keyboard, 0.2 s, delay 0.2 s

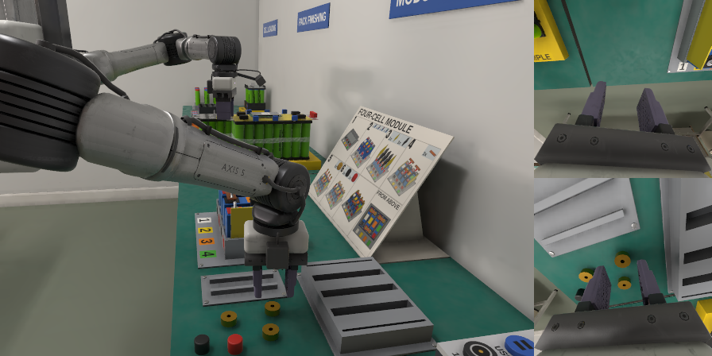R 18 358 530, -1 100 0, 100 1 6, 40. L -116 175 1097, 0 100 0, -6 0 -100, 46. Base. Camera 1164, 1 32 95, 100 -2 0

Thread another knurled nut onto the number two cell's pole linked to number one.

-
